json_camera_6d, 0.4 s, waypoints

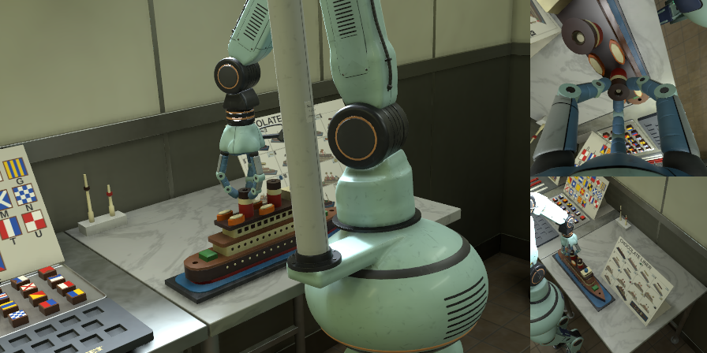R -42 30 1347, 5 95 30, -34 30 -89, 26, tips 0 -21 146, 18 10 146, -19 10 146. Base. Camera 1430, -6 -95 -30
{"arm": {"position": [-0.042, 0.030, 1.347], "rotation": [0.938, 0.056, -0.343, -0.344, 0.302, -0.889], "gripper": 0.026, "thumb": [0.000, -0.021, 0.146], "index": [0.018, 0.010, 0.146], "middle": [-0.019, 0.010, 0.146]}, "base": [0.000, 0.000, 0.000]}

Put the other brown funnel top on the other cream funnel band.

{"arm": {"position": [-0.042, 0.032, 1.347], "rotation": [0.938, 0.057, -0.343, -0.344, 0.302, -0.889], "gripper": 0.036, "thumb": [0.000, -0.027, 0.146], "index": [0.024, 0.013, 0.146], "middle": [-0.024, 0.013, 0.147]}, "base": [0.000, 0.000, 0.000]}
